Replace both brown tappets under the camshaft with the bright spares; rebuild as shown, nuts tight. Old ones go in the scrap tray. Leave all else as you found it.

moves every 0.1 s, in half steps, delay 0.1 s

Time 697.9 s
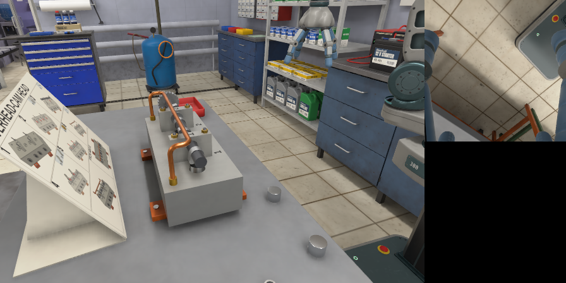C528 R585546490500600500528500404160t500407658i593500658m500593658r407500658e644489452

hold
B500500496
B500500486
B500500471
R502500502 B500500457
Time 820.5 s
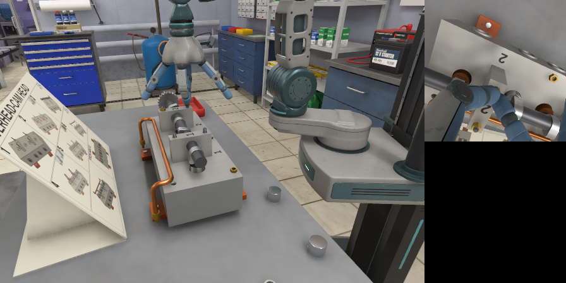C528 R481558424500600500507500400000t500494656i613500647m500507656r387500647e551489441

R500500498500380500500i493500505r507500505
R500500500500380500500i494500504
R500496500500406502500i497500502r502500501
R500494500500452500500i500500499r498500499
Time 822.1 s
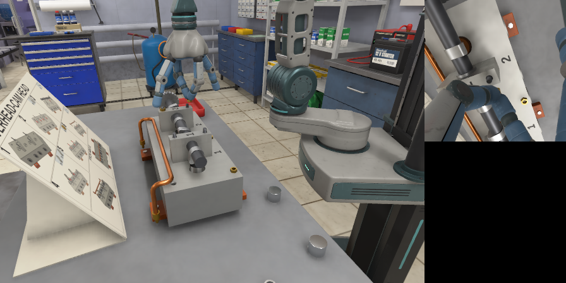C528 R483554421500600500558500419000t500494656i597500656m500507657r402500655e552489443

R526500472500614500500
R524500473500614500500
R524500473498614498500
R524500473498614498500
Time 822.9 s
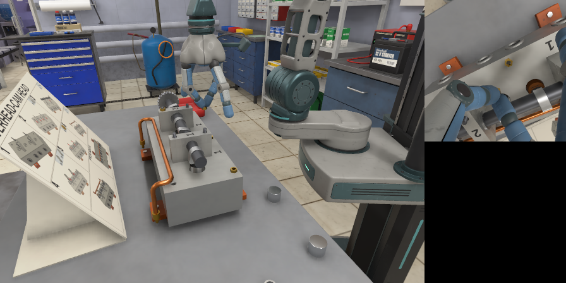C528 R493555410500600500419500441000t500494656i597500656m500507657r402500655e561489435

R504560496498536500500
R502572498498512500500e490498503
R500564500500502500500
R500544502t500530476m500457459
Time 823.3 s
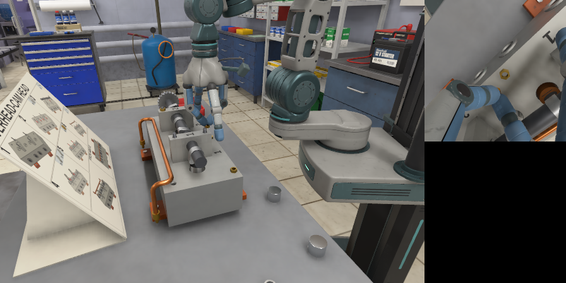C528 R495569408500600500405500469000t500494656i597500656m500507657r402500655e561489433

R500522500t500521483i507500497m500467472r493500497
Rt500502495i518500490m500491491r485500491
Rt500488500i517500490m500510500r480500488
Rt500487502i515500490m500513502r486500490
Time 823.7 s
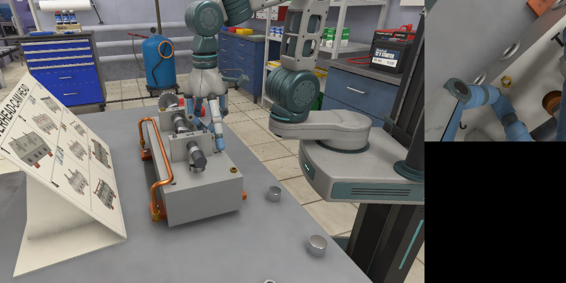C528 R495573408500600500405500469000t500492655i608500651m500507655r393500651e560489433

Ri509500493r487500490
Ri506500495r491500493
Ri506500495
Ri505500495
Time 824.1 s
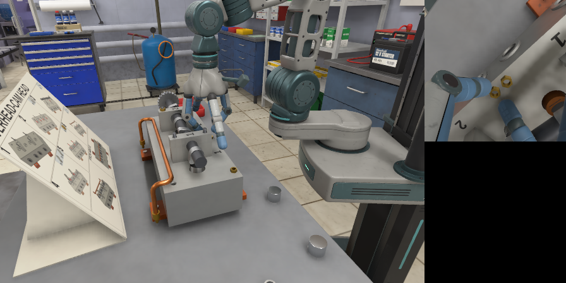C528 R495573408500600500405500469019t500480657i620500642m500519657r377500639e560489433

hold
hold
R500472500
R500442500
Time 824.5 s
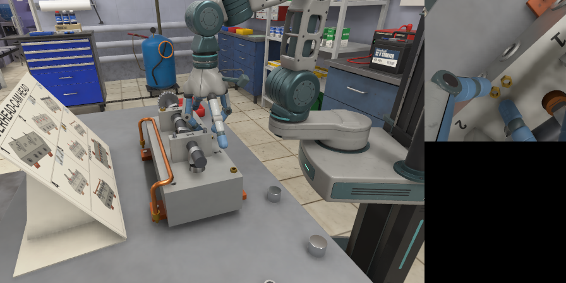C528 R495573408500600500405500469020t500480658i624500638m500519658r376500638e560489433

R500428500
R500432502500504500500
R492448502500520498500
R482466505500538498500
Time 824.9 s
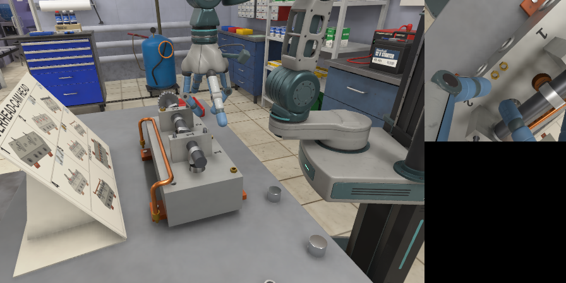C528 R494559409499600500404499472020t500480658i624500638m500519658r376500638e562490434

R469484510500556500500
R459494514500568500500
R447498517500586500500
R435500520500600500500
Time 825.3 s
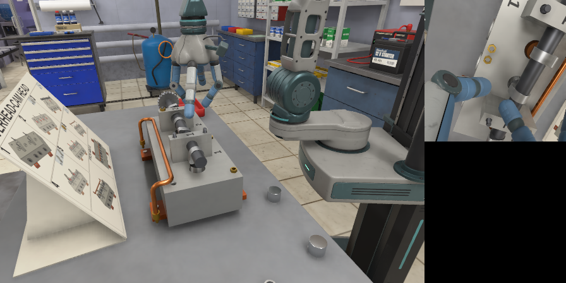C528 R487555411500600500401500516020t500480658i624500638m500519658r376500638e558489431

R431500522500606500500
R433500524500606500500
R441500522500594502500
R449502517500578502500
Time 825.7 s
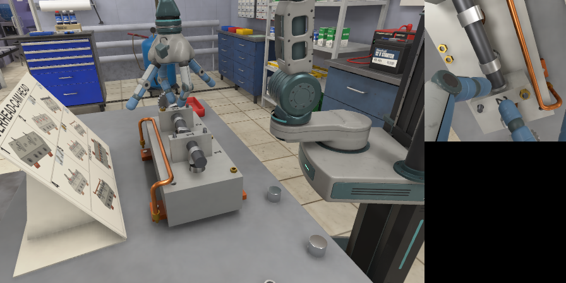C528 R473555416501600500440501580020t500480658i624500638m500519658r376500638e546489425

R461506512500552502500
R469512510500526502500
R480522507500510502500
R492528502t500505500m500495500
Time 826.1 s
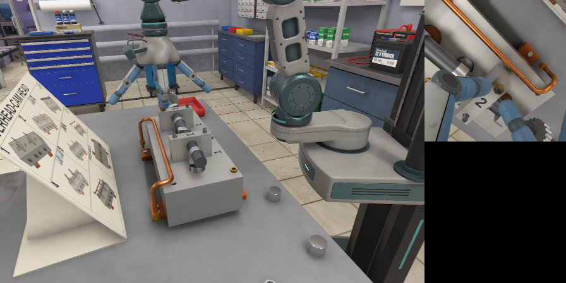C528 R465557418500600500469500595020t500480658i624500638m500519658r376500638e538491424

R498518500
R500506500t500505500m500495500
Rt500505500m500495500
Rt500505500m500494500
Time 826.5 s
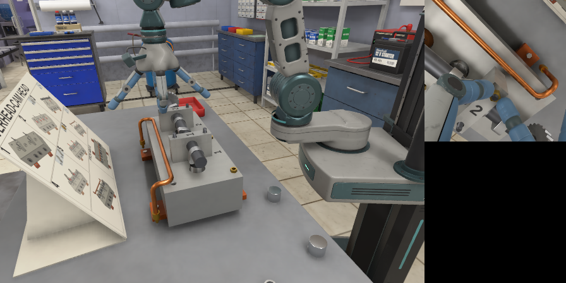C528 R464561418500600500469500595011t500485658i624500638m500515658r376500638e537491424

Rt500506497m500491496
Rt500518488i497500503m500472481r503500503
Rt500529478i494500505m500458463r506500506
Rt500529478i493500506m500458462r507500506
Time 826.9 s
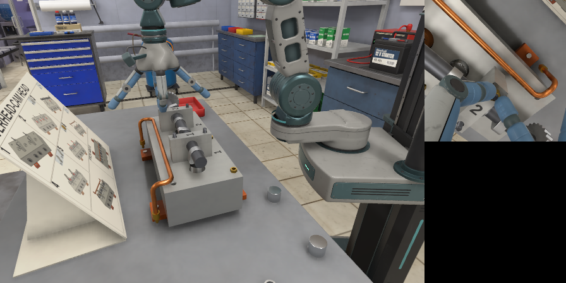C528 R464560418499600500469500595000t500492655i623500639m500508655r377500639e537491424

Rt500522483i493500506m500467470r508500506
Ri493500505m500466469r507500505
Rt500523482i493500505m500465468r507500505
Rt500524482i493500505m500465467r507500505
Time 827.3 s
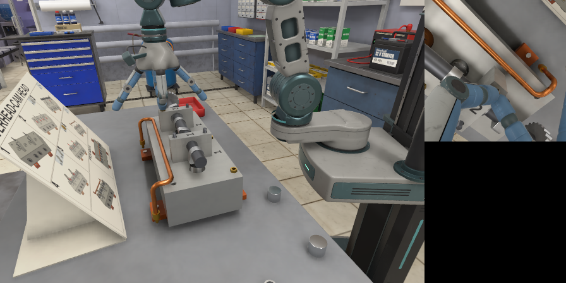C528 R464560418499600500469500595000t500493654i614500647m500506654r386500646e537491424

Rt500524481i493500505m500464466r507500505
R502504498500474498500t500525480i493500504m500463464r507500505
R502504498500432500500
R502504500500400500500
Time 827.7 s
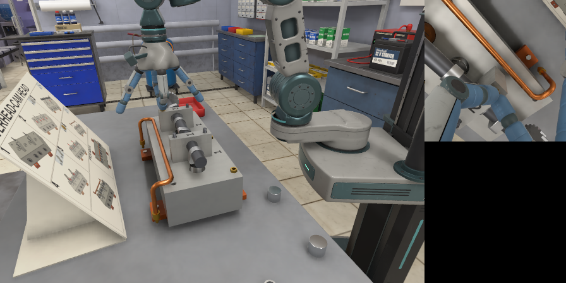C528 R464560418500600500457500590000t500492654i606500652m500506654r394500652e537491424

R502504500500388500500i496500502r497500498
R500504500502384498500i495500503r495500497
R500504500502384498500
R502504500500386500500i496500502r499500499
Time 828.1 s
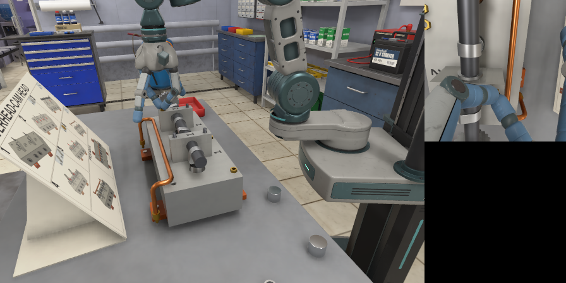C528 R464560418500600500405500531000t500492654i601500654m500506654r392500651e536491427

R502504500500388500500i499500500r499500499
R500504500500386500500
R500504500502386498500i499500500r503500502
R500504500502386500500r505500503
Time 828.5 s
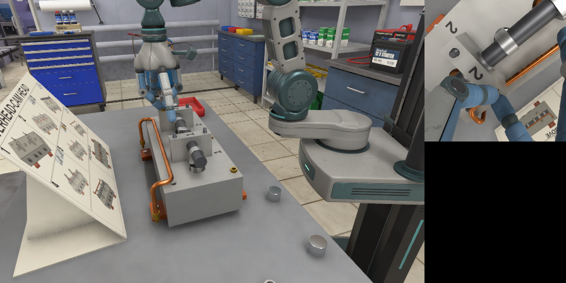C528 R465560418499600499408499461000t500492654i599500655m500506654r391500650e536491431

R500504500500386500500
R500504502500386500500
R500504502500386500500
R500504500502388500500r502500501
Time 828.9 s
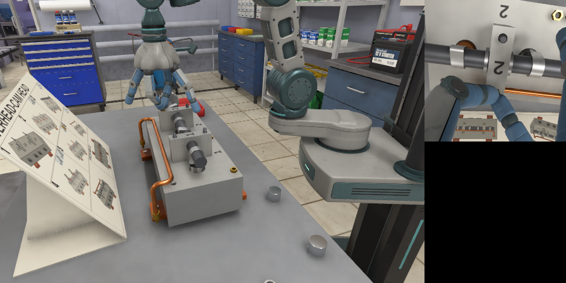C528 R465560418500600499477499403000t500492654i598500656m500506654r396500653e535492434

R498504500502388500500
R498504500500386500500
R498504500500386500500r502500501
R498502500500386502500t500523483i502500499m500466469r500500499
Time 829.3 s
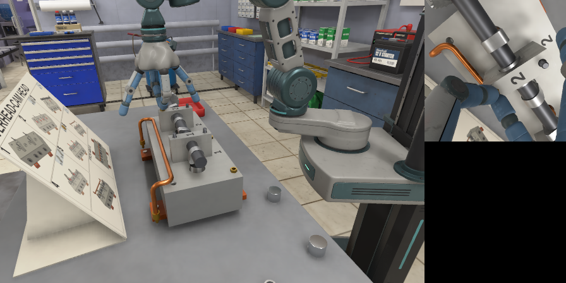C528 R465560418500600500556500417000t500492654i598500656m500506654r397500654e534492436

R498500500500386502500t500510493i512500494m500482486r490500494
R498498500500438502500t500494501i520500488m500504500r485500491
R498496500500530500500t500488503m500513503r483500488
R498494500500598500500t500486504i514500490m500515504
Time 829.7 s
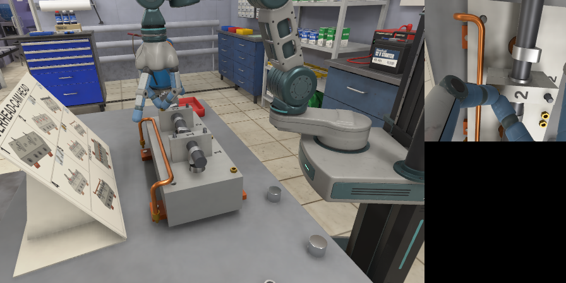C528 R465560418500600500591500459000t500491654i611500648m500507654r388500648e534493438

R500496500500620500500t500492503i510500491m500512504r493500494
R502500498500622500500t500498501m500504501r494500495
R500502500500622500500
R498500500500622500500t500501500
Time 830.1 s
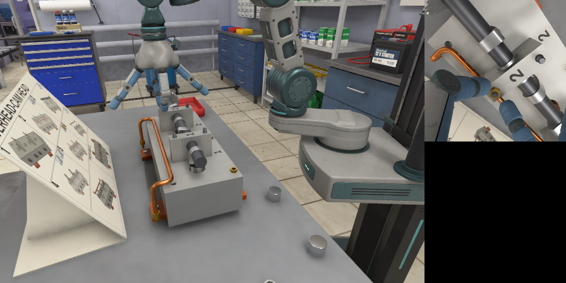C528 R465559418500600500528500404021t500480657i623500639m500520657r378500640e535492436

R500500500498622500500
R502500500498622500500
R500500500500622498500
R500500500500620498500
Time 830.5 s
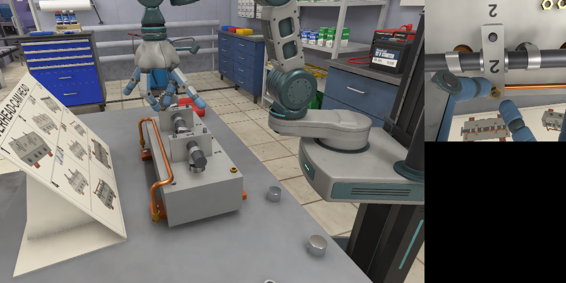C528 R465559418499600500442499419020t500481657i624500638m500520657r376500638e536492433

R500500500500620500500e502500492
R502500500500622500500
R500500502498622500500
R500500500498620500500
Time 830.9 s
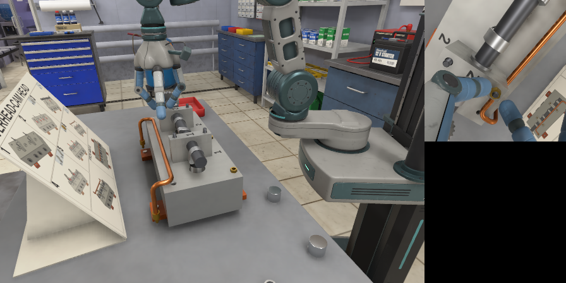C528 R465559418500600500400500494020t500481657i624500638m500520657r376500638e536491430

R500500500500620500500
R500500500500622500500
R500500500500622500500
R500500500500622500500
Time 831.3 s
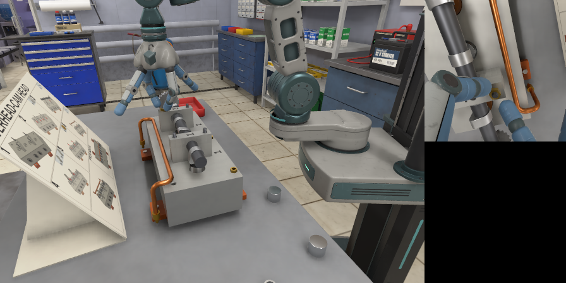C528 R465559418500600500433500574020t500481657i624500638m500520657r376500638e536491426

R500500500500622500500
R500500500498620500500
R500502500498620500500
R500504502500622500500t500505500m500496500
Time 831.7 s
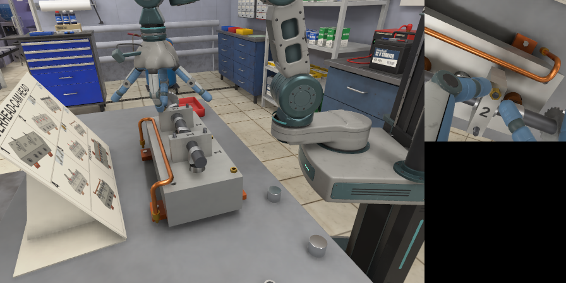C528 R465559418500600499516501599020t500481657i624500638m500520657r376500638e537491422

R500504500500622500500
R500500500500594500500t500505500m500496500
R500500500500546500500t500505500m500495500
R500500500500512500500t500505500
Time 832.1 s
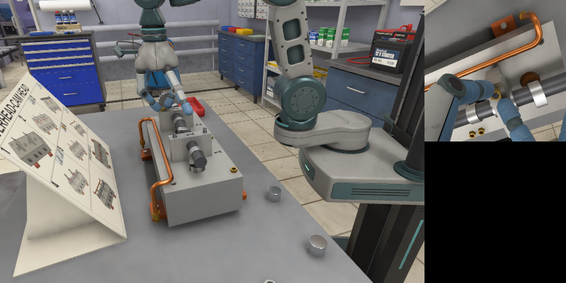C528 R465560418500600500579500561011t500486658i624500638m500516657r376500638e537491419

Rt500505500m500495500
Rt500506497m500492496
R500502502500492500500i498500501r502500502
R500504500500450500500i498500502
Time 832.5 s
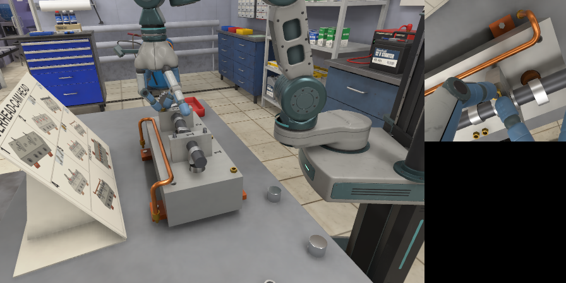C528 R464559418499600500580501560003t500490657i624500638m500512657r376500638e537491418

R500506500500404500500t500504498i497500503m500495497r503500502
R500506500502382500500i496500504m500496499r502500502
R500506500502378500500t500503499i497500503m500495498r503500502
R500506502500376500500i499500501m500494497r505500504
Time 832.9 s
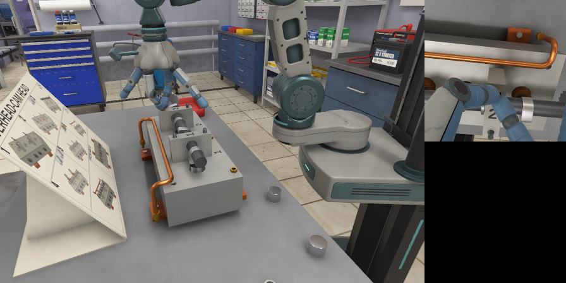C528 R465559418499600500536500593000t500493655i621500641m500508655r379500641e537491420

R500506502500376498500t500504498m500493496
R498506500500376500500t500505497m500492495r504500503
R498506500500376500500t500506497i499500501m500490495
R498506500500376500500
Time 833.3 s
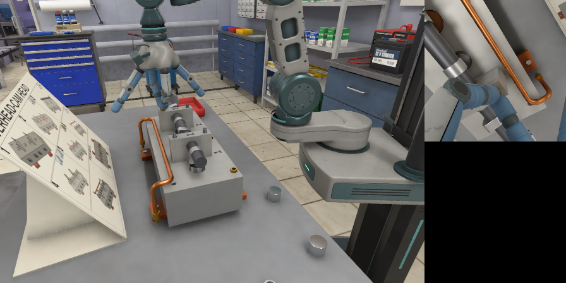C528 R465559418499600500440500580000t500493655i620500642m500508655r384500644e537491424

R498506500502376500500t500507496m500488493r502500502
R498508500502376500500
R498508500500378500500t500509495i499500501m500486492r502500502
R498508500500378500500m500485491r501500501
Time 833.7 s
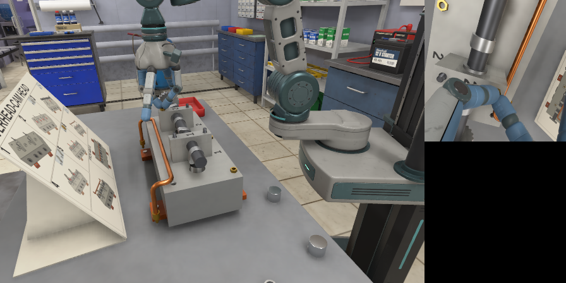C528 R465559418499600500401499514000t500493655i619500643m500508655r385500646e536491428

R498508500500376500500t500510494m500484490r499500499
R498508498502376500500t500511493i499500501m500483489r497500498
R500508498502376500500t500512493m500482488r498500498
R500508498500376500500i499500501m500481487r501500500
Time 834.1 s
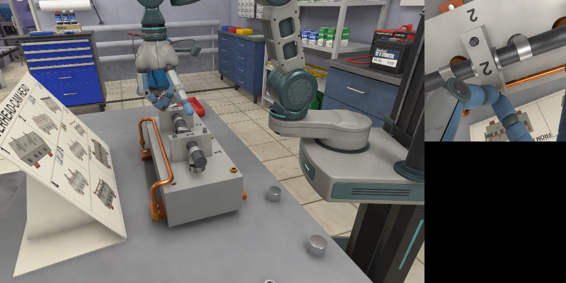C528 R465559418499600500435499424000t500493655i617500644m500508655r384500645e536492432

R500508498500376500500t500513492i499500501m500480487
R500508498502376500500t500514491m500479485r505500503
R500508498502378500500t500515491i499500501m500478485r505500504
R500508500500378500500t500515490m500477484
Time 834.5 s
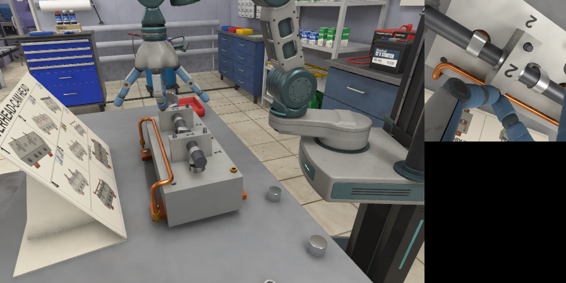C528 R465559418499600500519500402000t500493655i616500645m500508655r387500647e535492435

R500508500500376500500r503500502
R500506500502376500500t500509494i501500499m500484490r498500498
R500502500502392500500t500497499i505500495m500499498r490500493
R500500500500476500500t500489502m500511502r487500490
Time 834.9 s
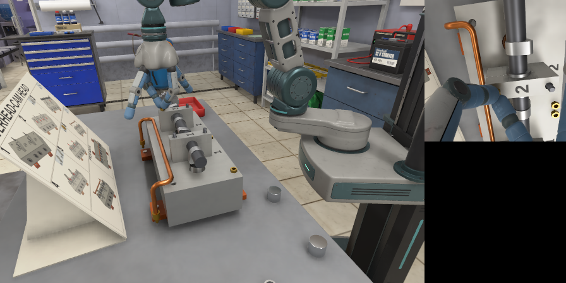C528 R465559418500600500588500452000t500493655i616500645m500507655r389500649e534493437

R500498500500566500500t500487503i505500495m500513503r489500491
R500498498500612500500i505500496m500513504
R500500498500622500500t500496501m500506502r497500497
R500500500498622500500m500502501
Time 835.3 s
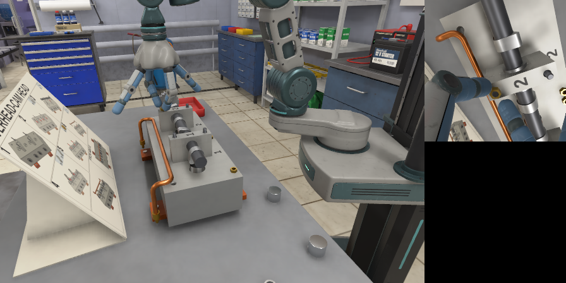C528 R465559418500600500558500419020t500480658i623500639m500519657r377500639e535493436

R500500500498622500500
R500500500500622500500m500499500
R500500500500622498500
R500500500500622498500e500500492
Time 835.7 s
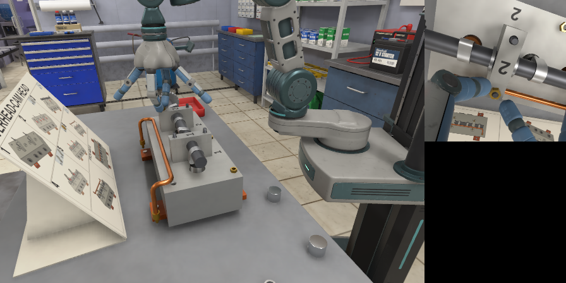C528 R465559418499600500472500404021t500480658i624500638m500520658r376500638e535492434

R500500500500622500500
R500500502500620500500
R500500500498620500500
R500500500498622500500
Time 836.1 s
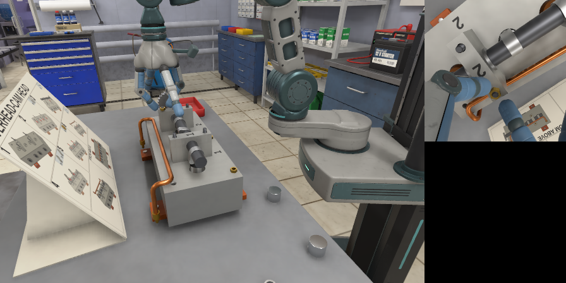C528 R465559418500600500408500461020t500480658i624500638m500519658r376500638e536492431

R500500500500622500500
R500500500500620498500
R500500500500620500500
R500500502500622500500
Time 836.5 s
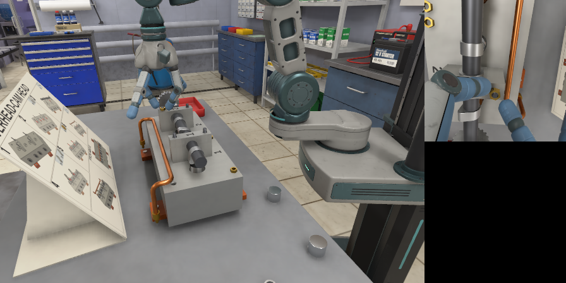C528 R464559418500600500412500548020t500480658i624500638m500519658r376500638e536491428

R502500500500622500500
R500500500500622500500
R500500500500620500500
R500502500500620500500
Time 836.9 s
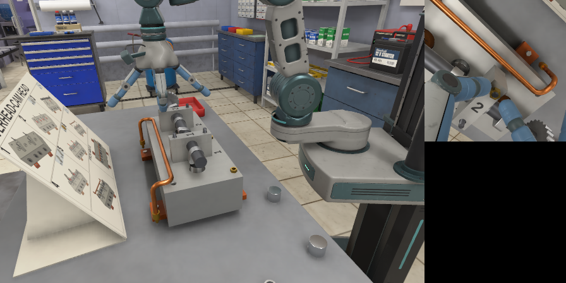C528 R465559418500600500483500599020t500480658i624500638m500519658r376500638e537491423

R500504500500622500500t500505500m500494500
R500504500500622500500
R500502500500612500500t500506500m500494500
R500500500500572502500t500506500m500494500
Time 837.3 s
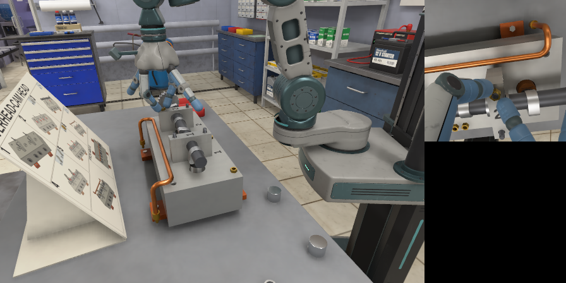C528 R465560418500600500566500575012t500484658i624500638m500515658r376500638e537491419

Rt500504500m500499500
Rt500512493i498500502m500480488r501500501
Rt500523483i495500504m500463471r504500504
Rt500525481i493500506m500460467r507500506
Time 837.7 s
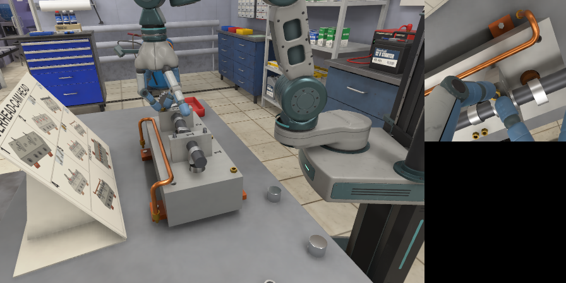C528 R465559418499600500580501560000t500491656i623500639m500509656r377500639e537491418

R500504498500472498500t500520486i493500506m500468474r507500506
R500506498500426500500t500521485i493500505m500468473r507500506
R500506498500390500500i493500505m500467472r506500505
R500506498500378500500t500522484i493500505m500466471
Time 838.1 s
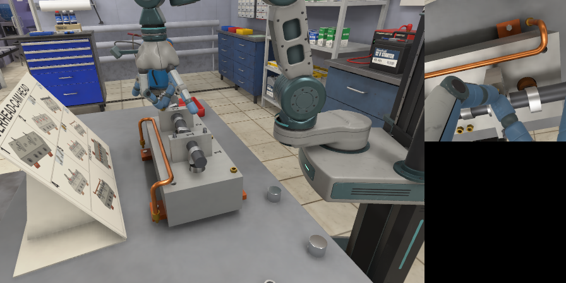C528 R465559418499600500556501583000t500492654i615500646m500506654r385500646e537491419

R500506498500376498500t500523484i493500505m500465470
R500506498500376500500t500523483i493500505m500464469r502500501
R500506498500376500500t500524483i495500503m500464468
R500506500500376500500t500524482i498500501m500463467r502500501
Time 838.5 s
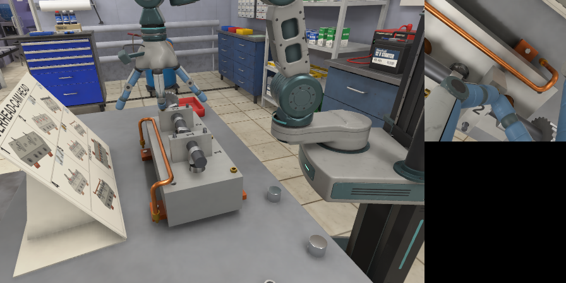C528 R464559418499600500470500595000t500492654i607500652m500506654r389500649e537491422

R500506500500376498500t500525481m500462465r505500503
R502508500500376498500i498500501m500461464r507500504
R502508500500376500500t500526480i496500502m500461463r507500504
R502506500500376500500r506500503
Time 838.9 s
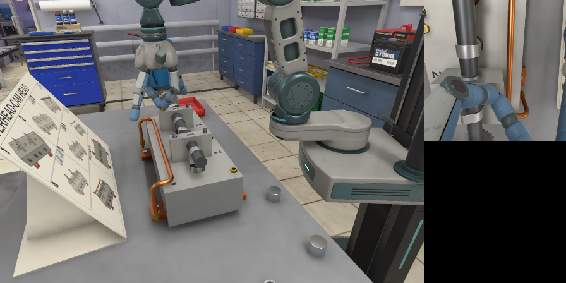C528 R464559418499600500407500536000t500492654i605500652m500506654r394500652e536491426

R500508500502376498500i496500502r506500503
R500508500502376498500i496500502r505500503
R500508500500376500500
R500508500500376500500
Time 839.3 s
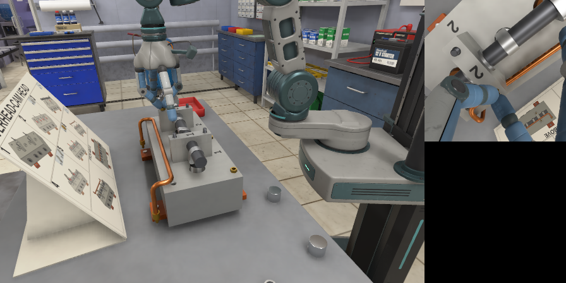C528 R465559418500600500414499449000t500492654i600500655m500506654r400500655e536492430

R500508500502376500500
R500508500502378500500i498500501
R500508502500376500500
R498508502500376500500
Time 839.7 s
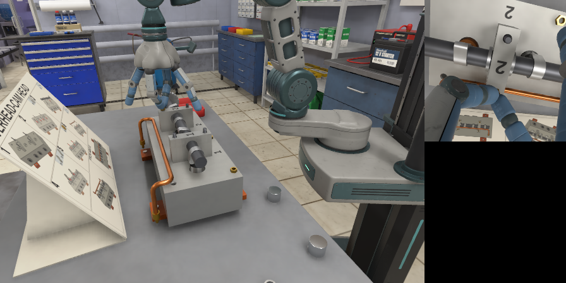C528 R465559418499600500485500401000t500492654i598500656m500506654r401500656e536492433

R498508500502376500500
R498508500502378500500
R498506500502378500500t500523483i502500499m500464468r497500498
R498504500500376500500t500511493i512500493m500481486r488500493
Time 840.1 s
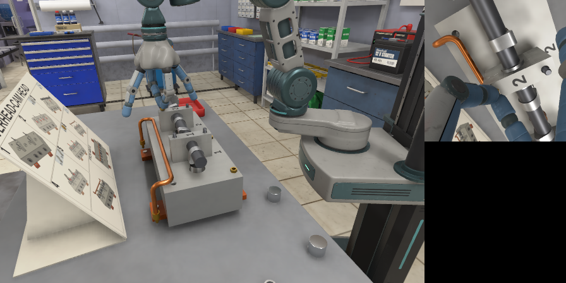C528 R465559418500600500568500427000t500492654i598500656m500506654r401500656e535493436

R498502500500428500500t500495501i517500490m500504500r479500486
R498500500500524500500t500488503i522500485m500513503r481500487
R498500500500596500500r486500490
R500500500500620500500i511500491m500512504r492500493e504496496
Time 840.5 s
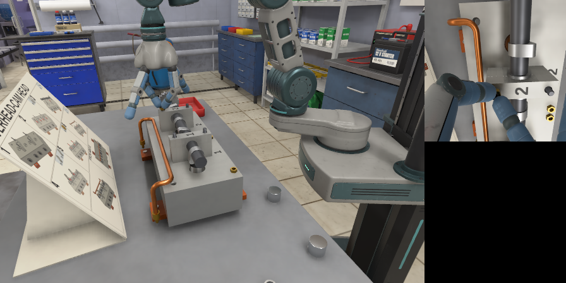C528 R465559418500600500582500442008t500485656i617500645m500512655r382500643e534493437

R500498500500622500500t500498501m500505502
R500500500500622500500
R500500498500622500500
R500500498500622500500
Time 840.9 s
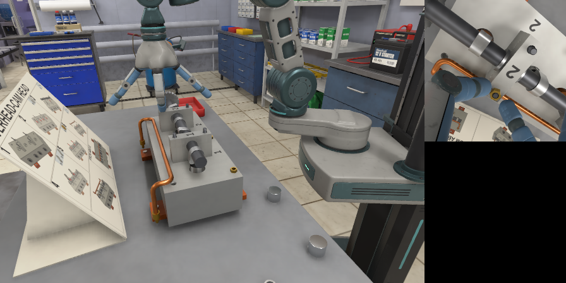C528 R465559418500600500506500400020t500480657i624500638m500520658r376500639e535492436

R500500502500622500500
R500500502500620500500
R500500500500620500500
R500500500498622500500
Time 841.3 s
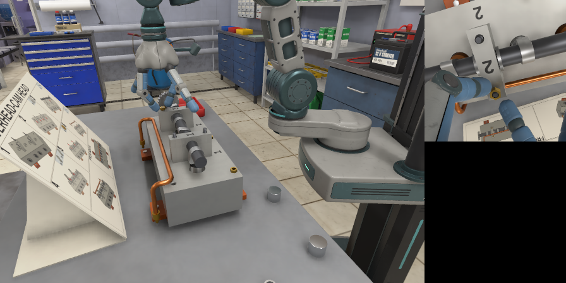C528 R464559418500600500426500433020t500481658i624500638m500520658r376500638e536492432

R500500500498622500500
R500500500500622500500
R500500500500620498500
R500500500500620500500
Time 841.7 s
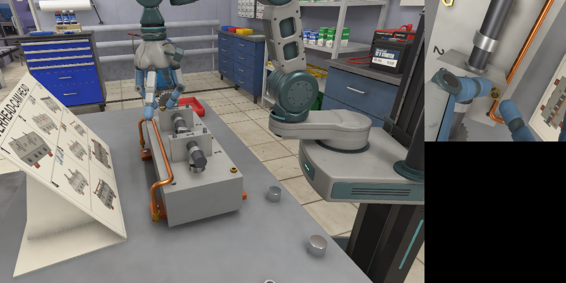C528 R464559418500600500401500517020t500481658i624500638m500520658r376500638e536491429

R500500502500622500500
R502500500498622500500
R500500498498620500500
R500500500500620500500
